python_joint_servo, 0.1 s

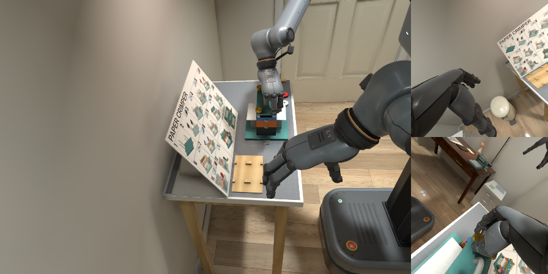R joints 69 57 -80 108 105 -48 -45, 495 -44 945, 1 -4 -100, -15 99 -4, 17, tips 17 29 123, 25 63 125, 6 63 125, -13 42 58. L joints -25 88 38 105 -92 67 -172, 479 427 1158, 0 -1 -100, -100 -1 0, 96, tips 17 13 122, 29 -106 123, 6 -107 125, -18 -107 121. Torso joints 727. Base. Camera 564 774 1609, 17 -70 -69, -99 -10 -14
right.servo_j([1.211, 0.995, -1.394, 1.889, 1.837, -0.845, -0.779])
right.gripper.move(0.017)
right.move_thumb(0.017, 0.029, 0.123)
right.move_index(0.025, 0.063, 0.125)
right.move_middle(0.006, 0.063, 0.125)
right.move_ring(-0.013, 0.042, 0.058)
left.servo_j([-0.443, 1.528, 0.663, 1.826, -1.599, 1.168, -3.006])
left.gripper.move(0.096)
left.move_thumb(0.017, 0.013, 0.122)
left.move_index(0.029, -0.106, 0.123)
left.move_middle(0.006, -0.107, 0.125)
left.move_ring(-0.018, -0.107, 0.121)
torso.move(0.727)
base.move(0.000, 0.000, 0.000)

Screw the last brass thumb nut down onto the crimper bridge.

right.servo_j([1.200, 1.091, -1.488, 2.044, 1.497, -0.612, -0.219])
right.gripper.move(0.003)
right.move_thumb(0.018, 0.042, 0.120)
right.move_index(0.025, 0.057, 0.123)
right.move_middle(0.006, 0.058, 0.123)
right.move_ring(-0.013, 0.042, 0.056)
left.servo_j([-0.441, 1.530, 0.661, 1.824, -1.599, 1.167, -3.005])
